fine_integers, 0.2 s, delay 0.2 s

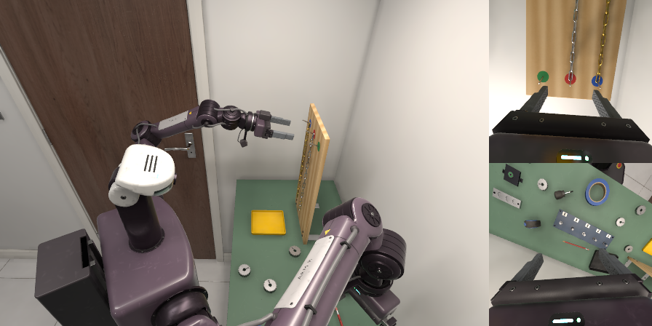R 399 -331 342, 0 0 -100, 0 100 0, 110. L 599 190 480, 84 -50 -21, 51 86 0, 88. Base. Camera 62 -454 948, 39 70 -60, 87 -49 0
39910,-33140,34181,-3,-31398,-17,11000,59882,18958,47955,4759,17318,-3795,8774,0,0,0

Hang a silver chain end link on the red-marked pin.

39930,-33147,34171,-2,-31398,-9,11000,58921,19488,48173,4776,17343,-3811,8774,-5,-5,-1
